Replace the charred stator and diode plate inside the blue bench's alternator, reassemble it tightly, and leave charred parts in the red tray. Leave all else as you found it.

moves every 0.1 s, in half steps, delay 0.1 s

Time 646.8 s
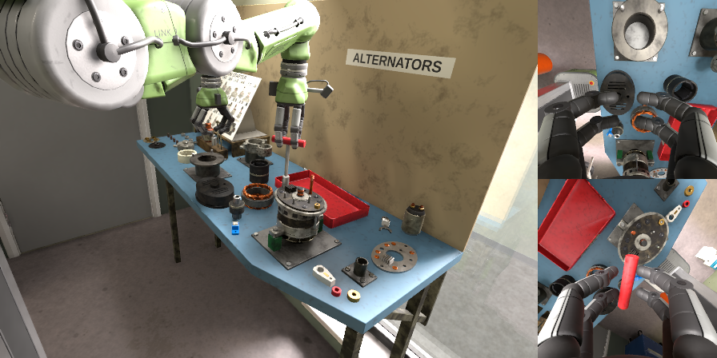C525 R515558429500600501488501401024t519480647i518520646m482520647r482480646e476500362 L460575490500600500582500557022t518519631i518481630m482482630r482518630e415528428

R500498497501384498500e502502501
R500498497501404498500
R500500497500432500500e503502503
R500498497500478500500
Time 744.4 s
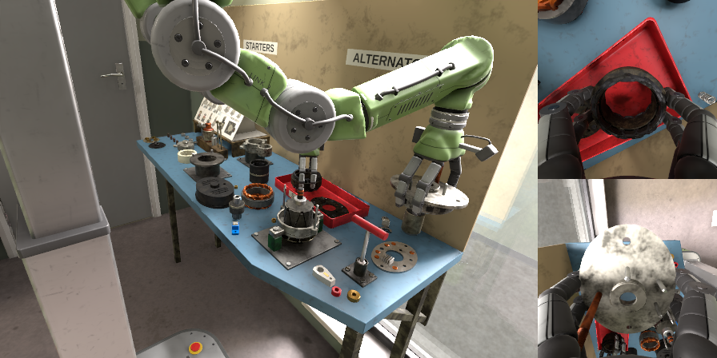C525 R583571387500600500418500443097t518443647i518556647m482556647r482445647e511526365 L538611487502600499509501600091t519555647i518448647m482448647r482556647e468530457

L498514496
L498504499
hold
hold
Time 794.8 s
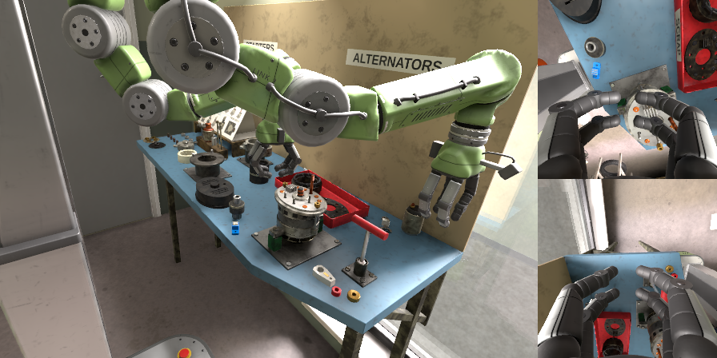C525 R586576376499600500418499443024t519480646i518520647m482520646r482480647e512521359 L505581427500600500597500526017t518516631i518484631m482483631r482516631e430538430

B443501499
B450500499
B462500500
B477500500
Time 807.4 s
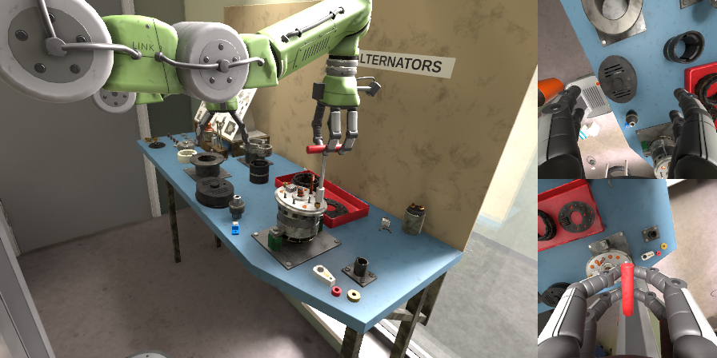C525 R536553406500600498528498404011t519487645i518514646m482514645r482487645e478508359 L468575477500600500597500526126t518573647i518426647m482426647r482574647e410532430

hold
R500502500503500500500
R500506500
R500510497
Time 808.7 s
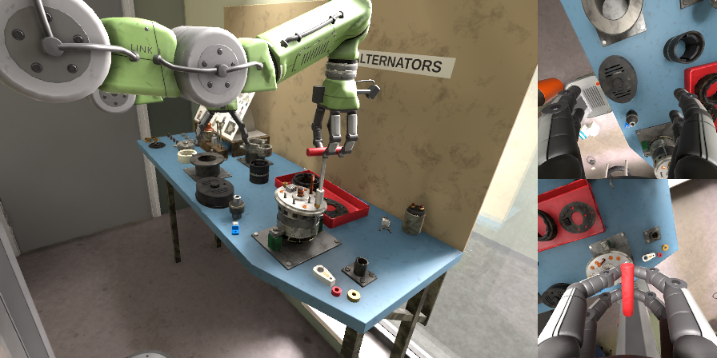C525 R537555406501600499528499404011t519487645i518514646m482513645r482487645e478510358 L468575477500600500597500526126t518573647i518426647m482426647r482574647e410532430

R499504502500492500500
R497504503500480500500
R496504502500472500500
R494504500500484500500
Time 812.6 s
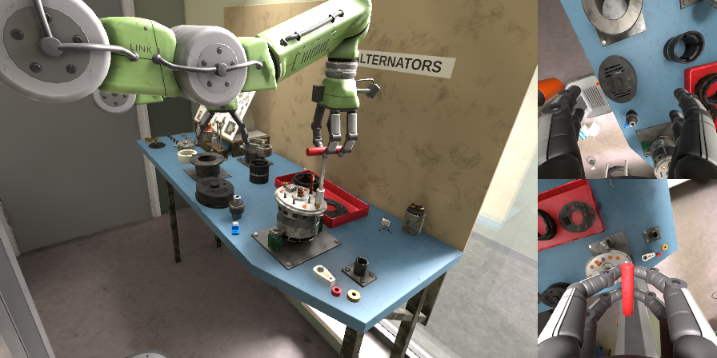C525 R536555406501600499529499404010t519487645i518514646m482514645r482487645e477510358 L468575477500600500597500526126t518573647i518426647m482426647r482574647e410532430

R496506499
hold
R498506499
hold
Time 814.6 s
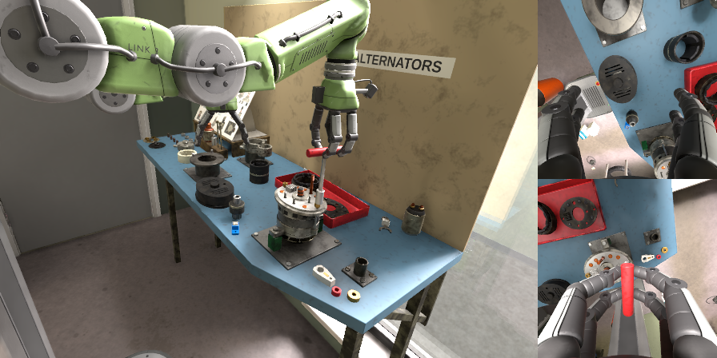C525 R536555406501600499539499408010t519487645i518514645m482513645r482487645e477509358 L468575477500600500597500526126t518573647i518426647m482426647r482574647e410532430

R501506493500534500500
R501506493499546502500
R501506496499540502500
R500506497500522500500
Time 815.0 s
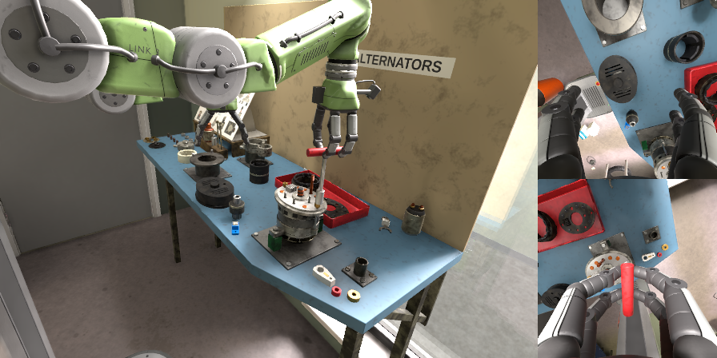C525 R537555405501600500523500403010t519487645i518514645m482513645r482487645e478510358 L468575477500600500597500526126t518573647i518426647m482426647r482574647e410532430

R497504500500496500500
R496504502500476500500
R496504502498476499500
R494504498500486500500
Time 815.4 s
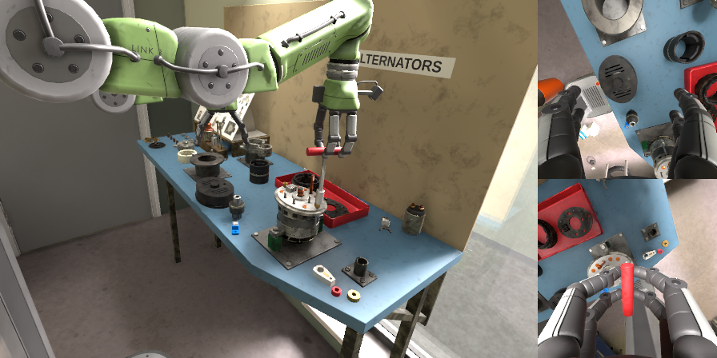C525 R537555406500600500522499402010t519487645i518514645m482513645r482487645e478510359 L468575477500600500597500526126t518573647i518426647m482426647r482574647e410532430

R494504498500494500500
hold
hold
hold
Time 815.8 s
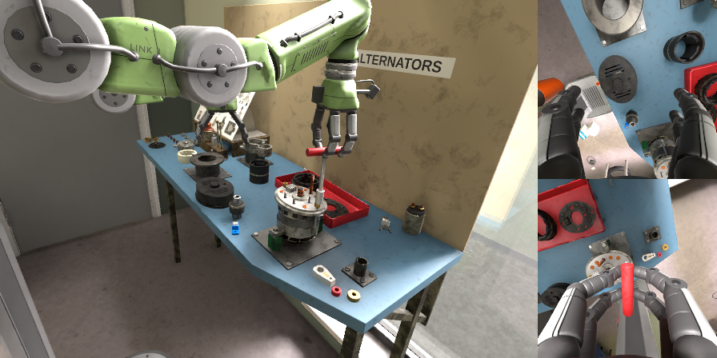C525 R536555406501600499528499404010t519487645i518514645m482513645r482487645e478510359 L468575477500600500597500526126t518573647i518426647m482426647r482574647e410532430

R497500497
R497494497
R497490497
R498486499
hold
R497494497
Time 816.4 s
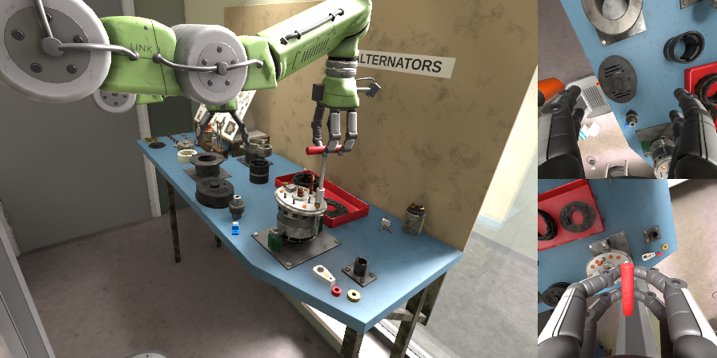C525 R536554406501600499528499404010t519487645i518514645m482513645r482487645e478509358 L468575477500600500597500526126t518573647i518426647m482426647r482574647e410532430

R497496497
hold
R498498499
R498502499502500501500
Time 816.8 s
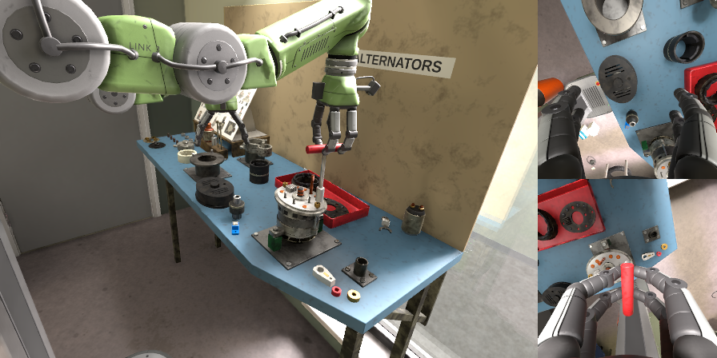C525 R536553406501600499528499404010t519487645i518514645m482513645r482487645e478509358 L468575477500600500597500526126t518573647i518426647m482426647r482574647e410532430

R498508499
R500510497
R500510497
R498506499
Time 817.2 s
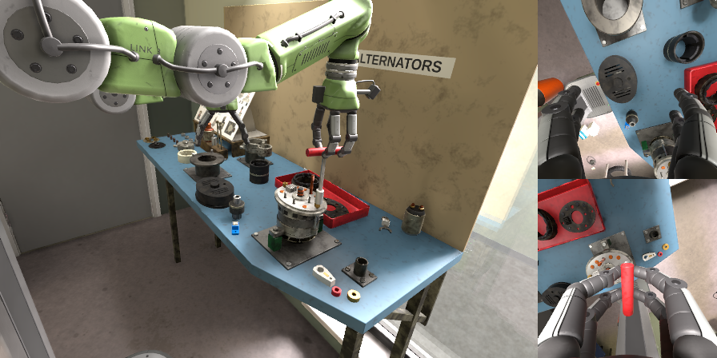C525 R537555406500600500528500404010t519487645i518514645m482513645r482487645e478510358 L468575477500600500597500526126t518573647i518426647m482426647r482574647e410532430

hold
hold
hold
R498506499500498500500t499529482i501457469m501460474r501540475
R499506502500494500500
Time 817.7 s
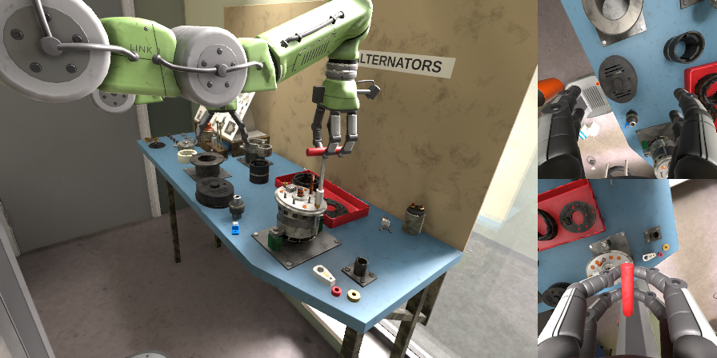C525 R537555406500600500528500404010t519487645i518514645m482513645r482487645e478510358 L468575477500600500597500526126t518573647i518426647m482426647r482574647e410532430

R497504503500480500500
R495504503500470500500
R494504500500484500500
R495504496500506500500
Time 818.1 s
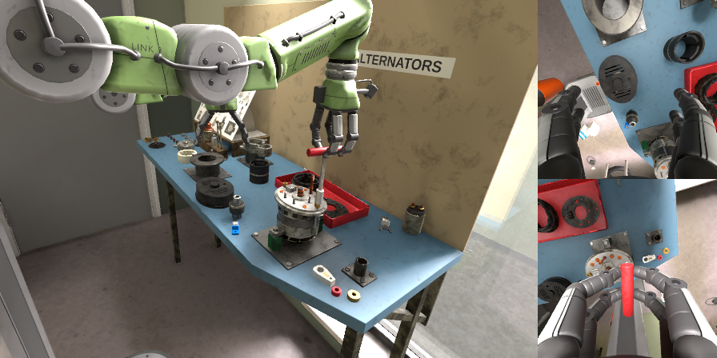C525 R536555407500600500540500408011t518487645i518513645m482513645r482487645e478509359 L468575477500600500597500526126t518573647i518426647m482426647r482574647e410532430

R495506493500526500500
R496506492500540500500
R496506492502542501500
R496506492502534501500
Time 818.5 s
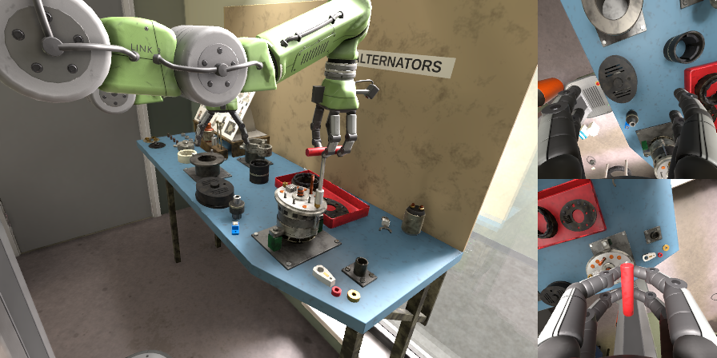C525 R536555406500600500527500404010t518487645i518513645m482514645r482487645e478510359 L468575477500600500597500526126t518573647i518426647m482426647r482574647e410532430

R495506493500504500500
R495506496500474500500
R496506499500454500500
R497506500499450502500
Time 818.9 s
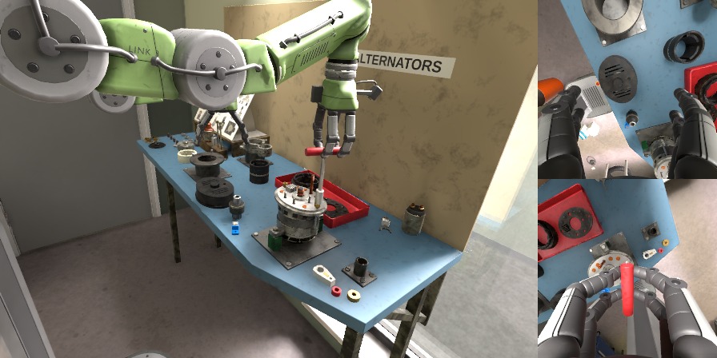C525 R536555405501600500522500402010t518487645i518513645m482513645r482487645e477510358 L468575477500600500597500526126t518573647i518426647m482426647r482574647e410532430

R498506499499474502500
R501506496500506500500
R502506494500534500500
R502506494500546500500
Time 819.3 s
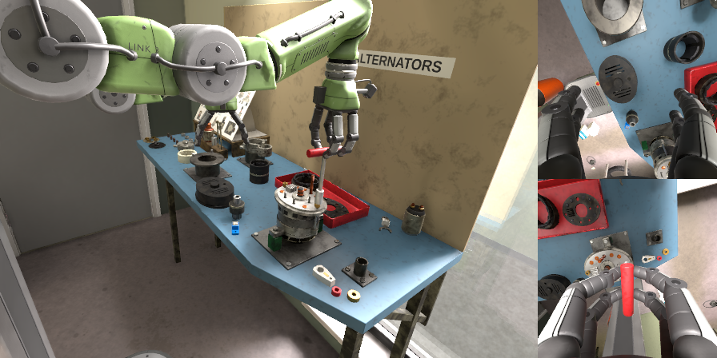C525 R536555406500600500538500408010t518487645i518513645m482513645r482487645e478509358 L468575477500600500597500526126t518573647i518426647m482426647r482574647e410532430

R501506496500540500500
R500504497500522500500
R497504500500494500500
R496504502498476499500
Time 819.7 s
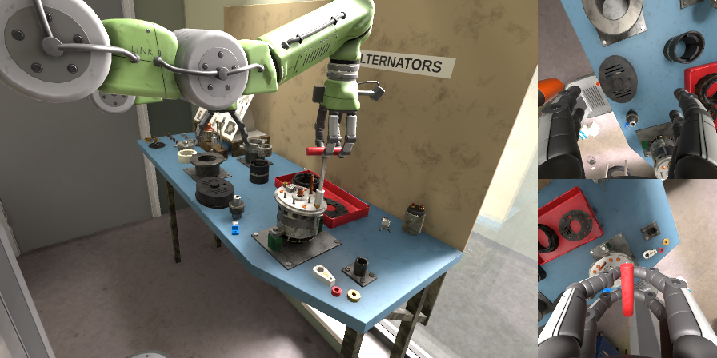C525 R537555405500600501514501401011t518487645i518513645m482513645r482487645e478510358 L468575477500600500597500526126t518573647i518426647m482426647r482574647e410532430

R494504500498476499500
R494504498500486500500
hold
R497506497500498500500
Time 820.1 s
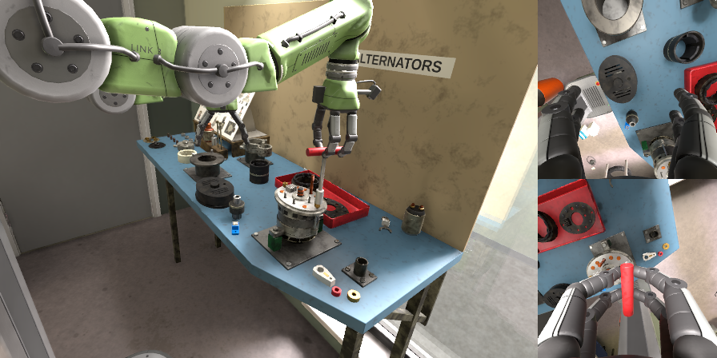C525 R536555406500600500527500404010t518487645i518513645m482513645r482487645e478510358 L468575477500600500597500526126t518573647i518426647m482426647r482574647e410532430

hold
hold
R497500497
R497494497
R497490497
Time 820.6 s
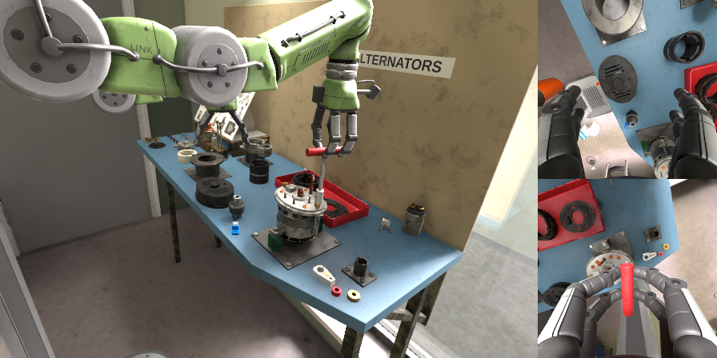C525 R536555406500600500528500404010t518487645i518513645m482513645r482487646e478510358 L468575477500600500597500526126t518573647i518426647m482426647r482574647e410532430

R498486499
R497488497
hold
hold
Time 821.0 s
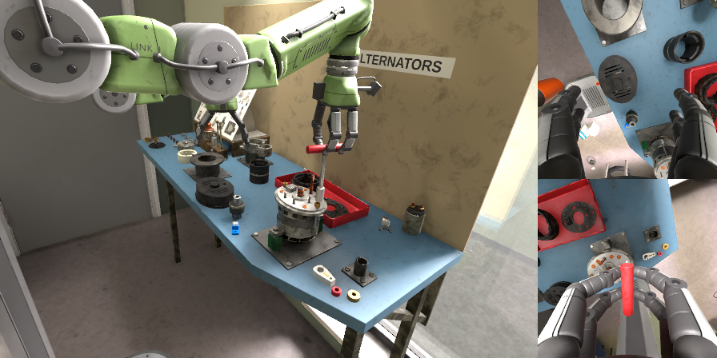C525 R536553406500600500528500404011t518487645i518513645m482513645r482487646e478509358 L468575477500600500597500526126t518573647i518426647m482426647r482574647e410532430

hold
R498504496
R497508495502502501500
R497512495
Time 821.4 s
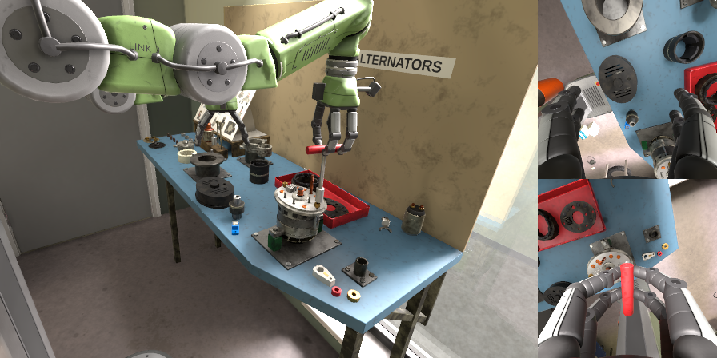C525 R536554405500600500528500404011t518487645i518513645m482513645r482487646e478509358 L468575477500600500597500526126t518573647i518426647m482426647r482574647e410532430

R497510497
R498506499
R498500499
hold
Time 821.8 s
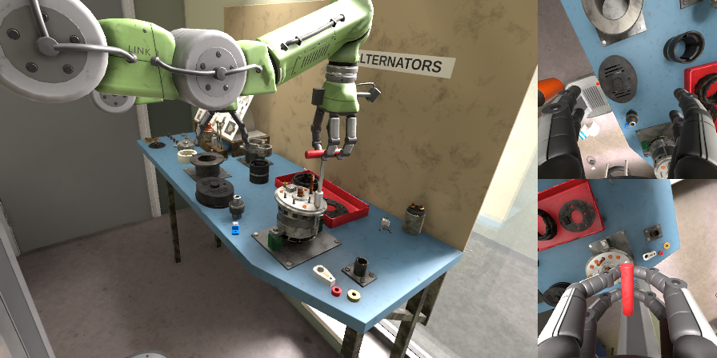C525 R536556405499600501527501404011t518487645i518513645m482513645r482487646e477510358 L468575477500600500597500526126t518573647i518426647m482426647r482574647e410532430

hold
R498506499t500516492i500476488m500478490r500523489
R498512499t500499500i500499500m500499500r500501500
Ri500501500m500501500r500499500
R498502499t500499500i500501500m500501500r500499500
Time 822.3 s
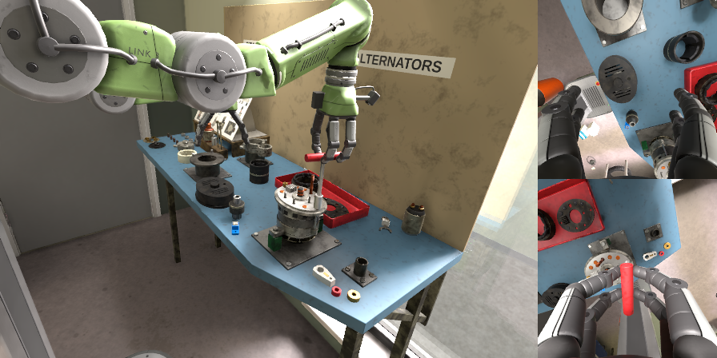C525 R536558405499600501527501404014t518485646i518514646m482515646r482485646e477511358 L468575477500600500597500526126t518573647i518426647m482426647r482574647e410532430

R497500497t500499499i500501499m500501499r500499499
R494500498t500498500i500501500m500501500r500499500
R485498496500508500500i500501500
R478496492498522499500t500499500i500501500m500501500r500499500
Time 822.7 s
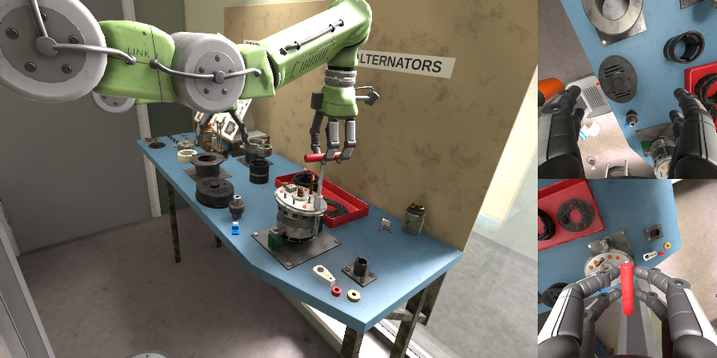C525 R535558405499600501527501404018t518483645i518516646m482517646r482484646e477511357 L468575477500600500597500526126t518573647i518426647m482426647r482574647e410532430

R481496492498556499500t500501500
R490500497500590500500t500501500
R497500497500610500500
R500500500500616500500
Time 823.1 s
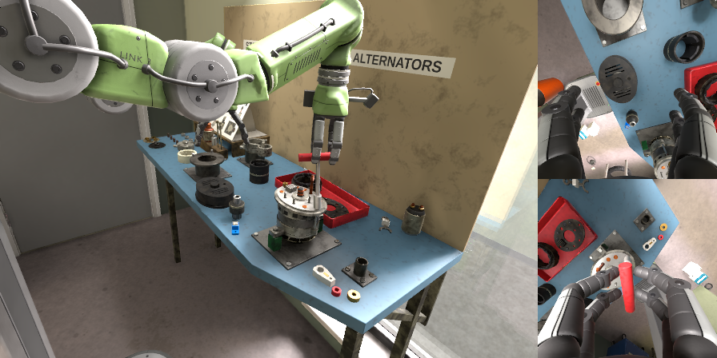C525 R533557404500600500480500402018t518483646i518517646m482518646r482483646e475514356 L468575477500600500597500526126t518573647i518426647m482426647r482574647e410532430

R500500500500620500500
R498500499500620500500e505510504
R497498497500618500500e503502503
R497498497500618500500e502498501
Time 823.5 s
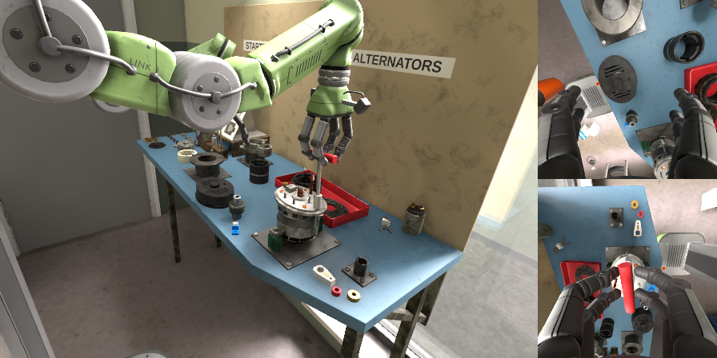C525 R533558404500600500413500451018t518483646i518517646m482518646r482483646e476518357 L468575477500600500597500526126t518573647i518426647m482426647r482574647e410532430

R498498499500618500500m500499500e503498503
R498498499502618501500e503498503
R498498499502618501500e503500503
R498498499500618500500e502500501
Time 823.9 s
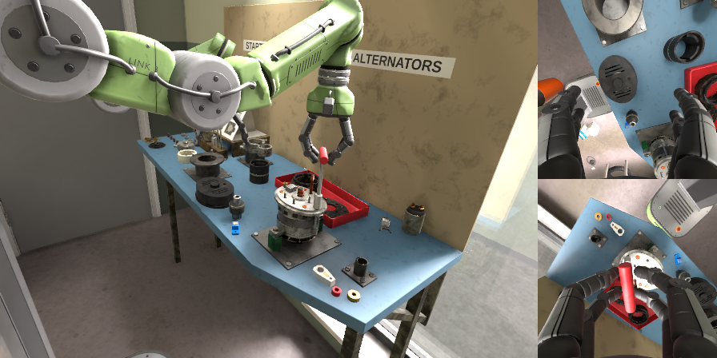C525 R533557404500600500405500532018t518483646i518517646m482518646r482483646e476517357 L468575477500600500597500526126t518573647i518426647m482426647r482574647e410532430

R498498499500620500500t500501499e502500501
R498498499500620500500e502500501
R498498499500618500500e502500501
R498498499500618500500m500499499e502498501
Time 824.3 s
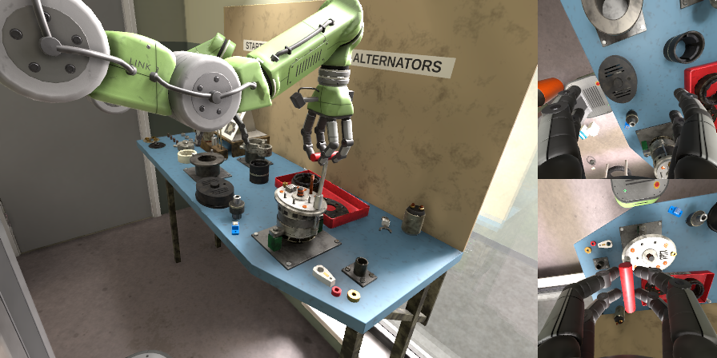C525 R533557404500600500462500593018t518483645i518517646m482518646r482483646e476517357 L468575477500600500597500526126t518573647i518426647m482426647r482574647e410532430

R498498499500618500500
R497500497500618500500e503504503
R500498497500618500500e502500501
R498498499501618498500e502496501
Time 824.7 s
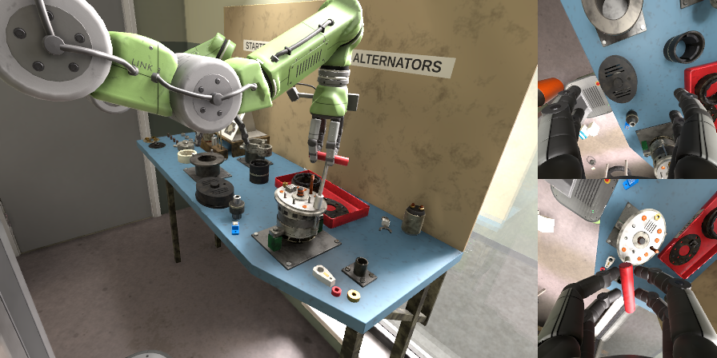C525 R533558404500600500544500590018t518483645i518517646m482517645r482483646e476518357 L468575477500600500597500526126t518573647i518426647m482426647r482574647e410532430

R498498499501620498500
R497498497500614500500e505510504
R500498497502594501500
R500498497500566500500
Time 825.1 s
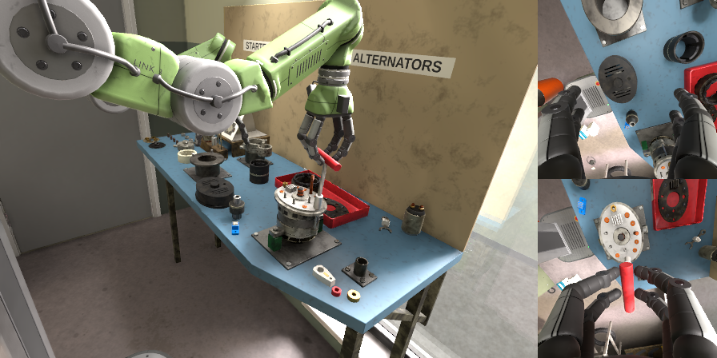C525 R533557404500600500596500529018t518483645i518517646m482517645r482483646e476519358 L468575477500600500597500526126t518573647i518426647m482426647r482574647e410532430

R498494499500514500500
R498486499501470498500
R497464497501462498500t500500501e498460499
R497448497500466500500t500499501m500500501r500499500e498438499
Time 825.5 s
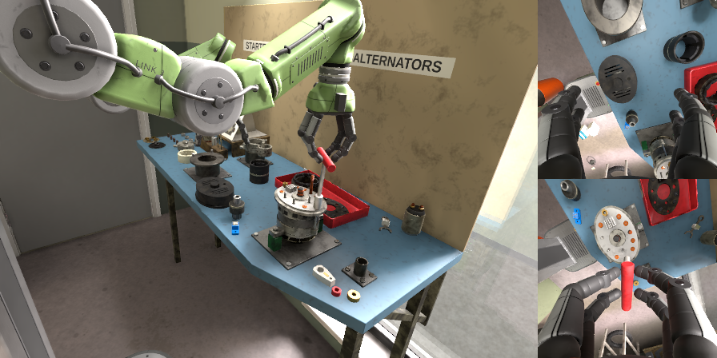C525 R533556404500600500597500525018t518484645i518517646m482517645r482483646e476519358 L468575477500600500597500526126t518573647i518426647m482426647r482574647e410532430

R497460497500438500500t500498501i500501500m500501501r500498500e497434497
R498484499500402500500i500502500m500502501e495452496
R498496499500384500500t500498501i500502501
R498500499500380500500i500502501m500502501
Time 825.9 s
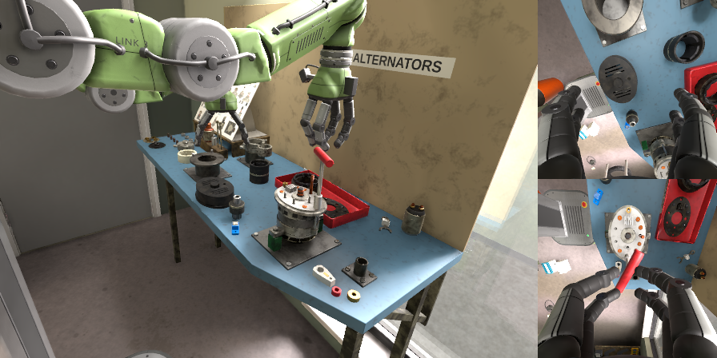C525 R533549404500600500572500570020t518482646i518518646m482518646r482481646e475507357 L468575477500600500597500526126t518573647i518426647m482426647r482574647e410532430

R498500499500378500500
R498498499498376499500t500499500r500499500
R498498499498378499500e500492500
R497498497500378500500e502502501
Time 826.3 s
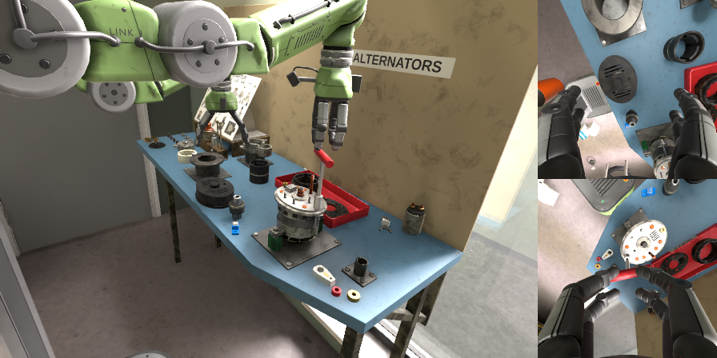C525 R533549404500600500492500600023t518481647i518520647m482520647r482480646e475503356 L468575477500600500597500526126t518573647i518426647m482426647r482574647e410532430

R498498499500378500500
R500498497500378500500e502496501
R498500499500376500500e502502501
R498500499500378500500e502506501
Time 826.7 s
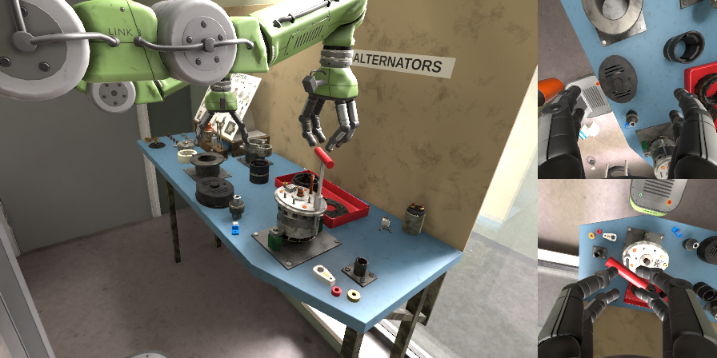C525 R533549404500600500418500558024t518480647i518520647m482520647r482480646e474502356 L468575477500600500597500526126t518573647i518426647m482426647r482574647e410532430

R498498499500378500500e502502501
R497498497500378500500
R497498497501376498500e500498500
R498500499501376498500e502504501
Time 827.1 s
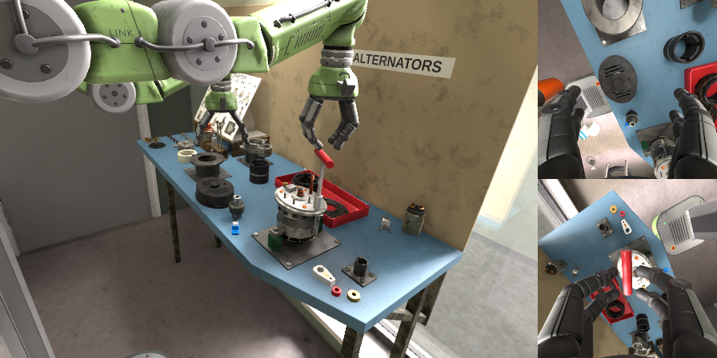C525 R533549404500600500403500474024t518480647i518520647m482520647r482480646e475502356 L468575477500600500597500526126t518573647i518426647m482426647r482574647e410532430

R498500499500378500500e503502503
R498498499498378499500e503498503
R498498499500378500500e502502501
R498498499500380500500e502502501
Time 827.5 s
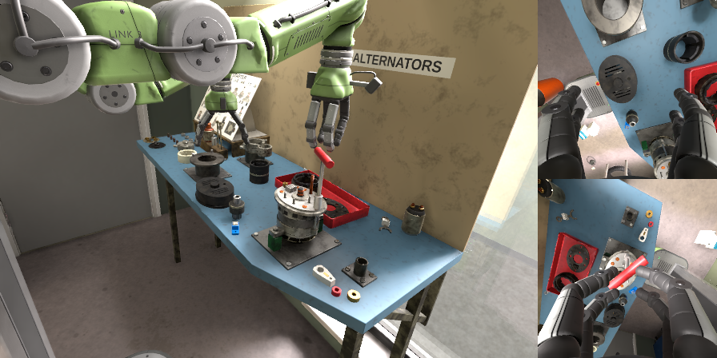C525 R533549404500600500458500409024t518480647i518520647m482520647r482480646e475503356 L468575477500600500597500526126t518573647i518426647m482426647r482574647e410533430

R498498499500398500500
R497498497501420498500e500498500
R497500497500456500500
R498498499500484500500
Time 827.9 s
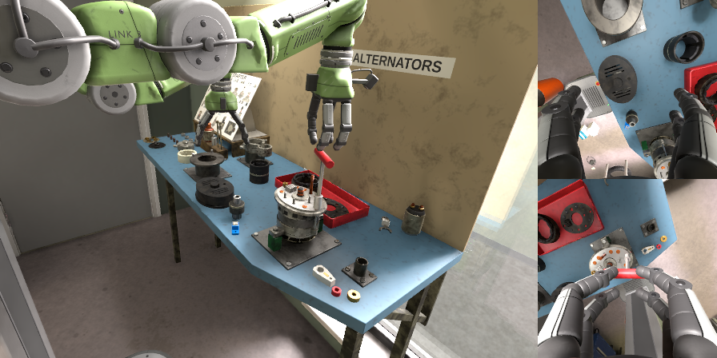C525 R533549404500600500524500403024t518480647i518520647m482520647r482480646e474502356 L468575477500600500597500526126t518573647i518426647m482426647r482574647e410533430

R498498499
hold
R498502499
R498516499501506498500
R500530497501514498500
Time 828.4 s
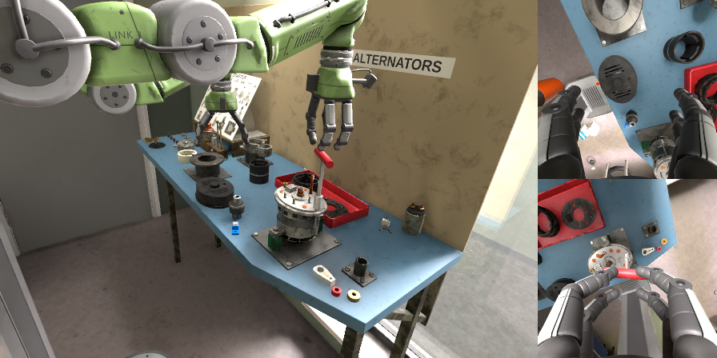C525 R533549404500600500526500404024t518480647i518520647m482520647r482480646e474502356 L468575477500600500597500526126t518573647i518426647m482426647r482574647e410533430

R500538497500528500500
R498532499500544500500
R498518499500574500500
R497506497500602500500
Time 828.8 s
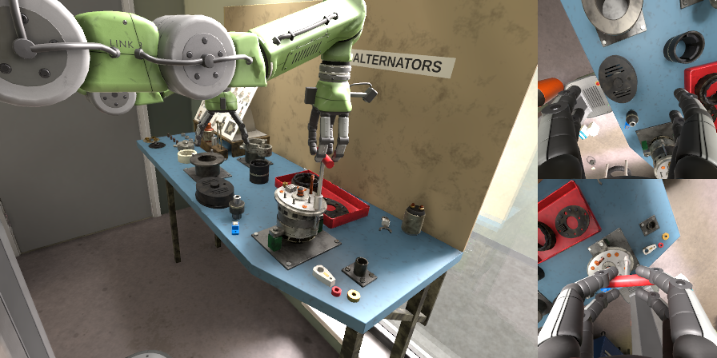C525 R533556404500600500507500400024t518480647i518520647m482520647r482480646e474507356 L468575477500600500597500526126t518573647i518426647m482426647r482574647e410533430

R498500499500618500500
R498500499500622500500r500500501
R498500499500622500500
R498500499500622500500
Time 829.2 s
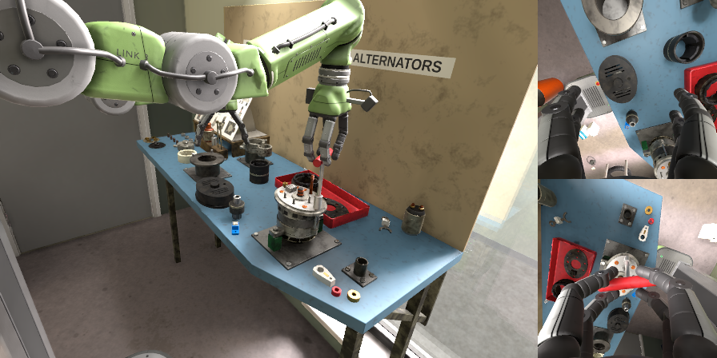C525 R533557404500600500434500425024t518480647i518520647m482520647r482480646e475512356 L468575477500600500597500526126t518573647i518426647m482426647r482574647e410533430

R498500499500622500500
R500498497500620500500
R498498496500620500500e502508501
R498498499500622500500
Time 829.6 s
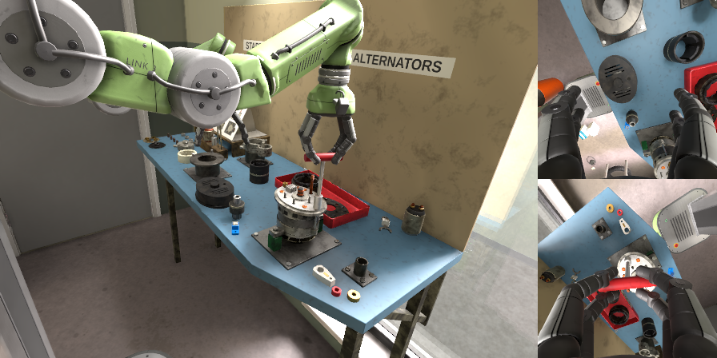C525 R533557404500600500400500502024t518480647i518520647m482520647r482480647e476517357 L468575477500600500597500526126t518573647i518426647m482426647r482574647e410533430

R498500499502622501500e502502501
R498500499502622501500e502500501
R497500497500622500500e500498500
R498500499500620500500e502500501
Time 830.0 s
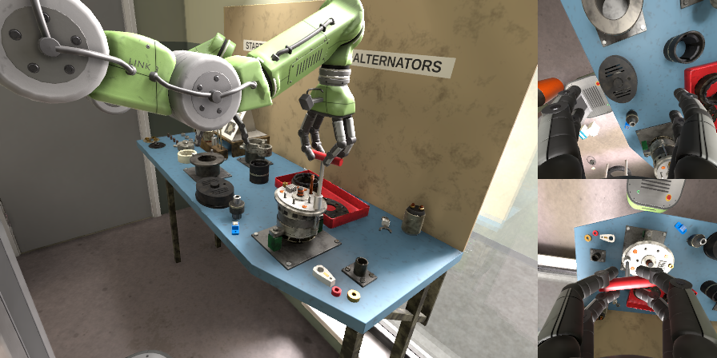C525 R533557404500600501438500578024t518480647i518520647m482520647r482480647e476517357 L468575477500600500597500526126t518573647i518426647m482426647r482574647e410532430

R498498499500620500500
R498498499500622500500e505504504
R498498499500622500500e502498501
R498498499502622501500i500501500e502496501
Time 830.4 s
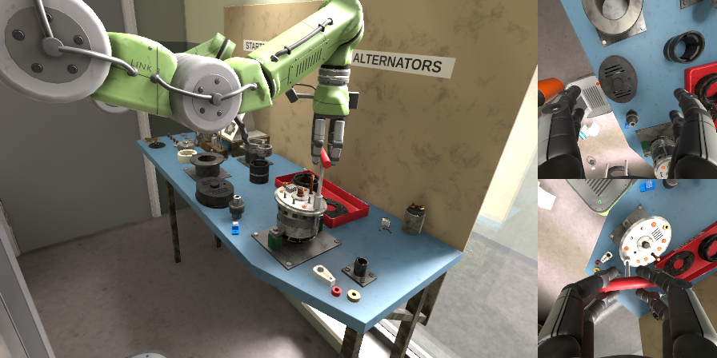C525 R533557404500600500520500598024t518480647i518520647m482520647r482480647e476518357 L468575477500600500597500526126t518573647i518426647m482426647r482574647e410532430

R498500496502622501500e502500501
R500500497500618500500e503504503
R498498499500596500500
R498496499501568498500
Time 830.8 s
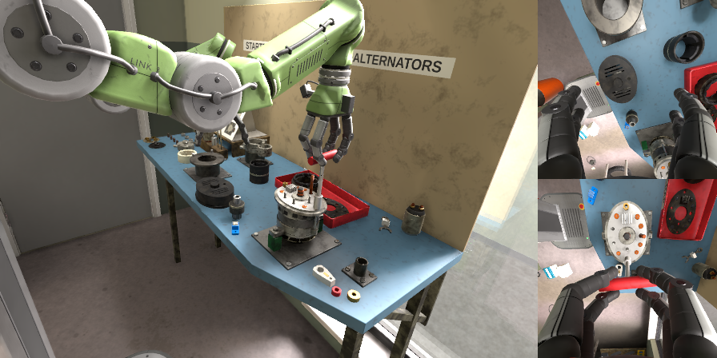C525 R533557404500600500587500549024t518480647i518520647m482520647r482480647e476518357 L468575477500600500597500526126t518573647i518426647m482426647r482574647e410532430

R498486499501524498500
R497478497500486500500e500472500
R498462499500466500500e500452500
R498454499500456500500e500444500
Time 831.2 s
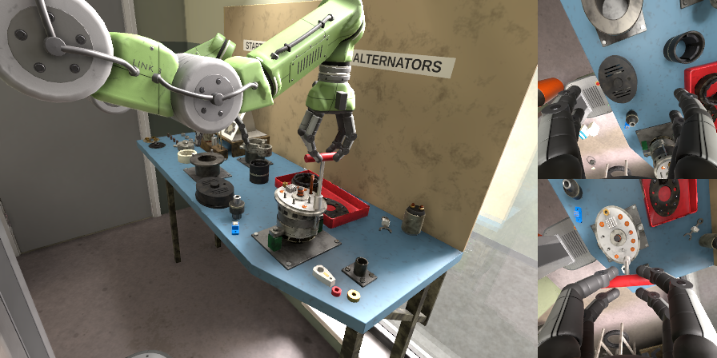C525 R533555404500600500596500527024t518480647i518520647m482520647r482480647e476517357 L468575477500600500597500526126t518573647i518426647m482426647r482574647e410532430

R497468497500428500500e498456499
R497486497500398500500e497468497
R498498499500382500500e497476497
R498500499498380499500
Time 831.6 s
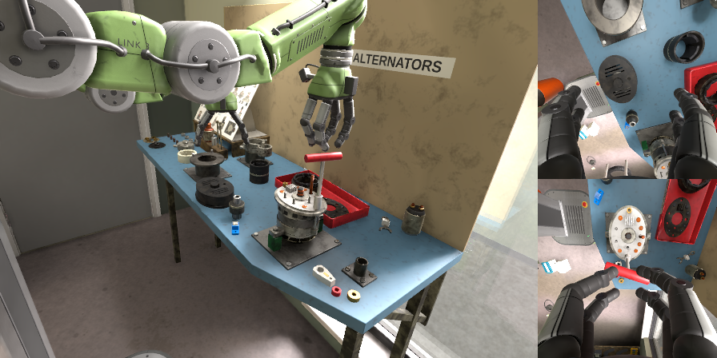C525 R533549404500600500571500570025t518480647i518520647m482520647r482480647e475508357 L468575477500600500597500526126t518573647i518426647m482426647r482574647e410532430

R498500499498380499500
R498498499500380500500
R498498499500382500500e500494500
R497498497500380500500
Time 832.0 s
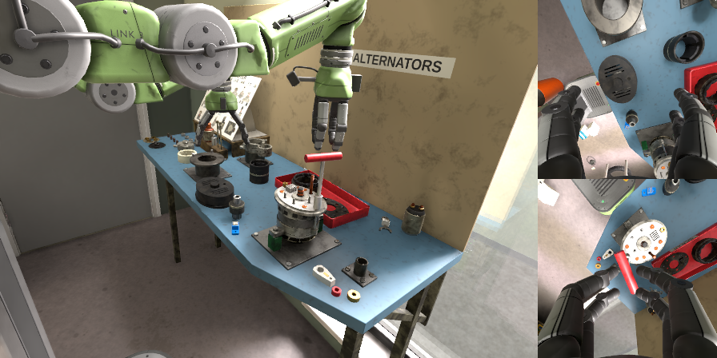C525 R533549404500600500493500600025t518480647i518520647m482520647r482480647e475503356 L468575477500600500597500526126t518573647i518426647m482426647r482574647e410532430

R498500499500380500500e502498501
R500498497500380500500e502500501
R498498499501380498500e502504501
R498498499501380498500
